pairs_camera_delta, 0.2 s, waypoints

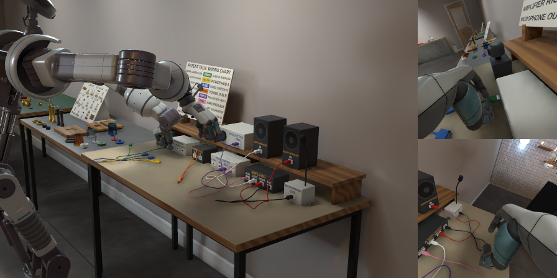R 9 10 2039, 21 90 39, 58 21 -79, 20, tips 24 30 133, 25 86 135, 9 54 93. L -224 50 2719, 15 86 49, 69 27 -67, 4, tips 25 -39 133, 27 -70 136, 9 -57 78. Base. Camera 1571, 0 -97 -26

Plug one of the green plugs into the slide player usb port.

R: position x=+0 y=+0 z=+0 grip=-1 thumb thumb_x=+0 thumb_y=+0 thumb_z=+0 index index_x=+0 index_y=+0 index_z=+0 middle middle_x=+0 middle_y=+0 middle_z=-1 | L: position x=+5 y=-1 z=+3 rotation rx=+0.1 ry=+0.2 rz=-0.2 grip=-4 thumb thumb_x=+2 thumb_y=-14 thumb_z=-6 index index_x=+3 index_y=+14 index_z=-8 middle middle_x=+0 middle_y=+0 middle_z=+0
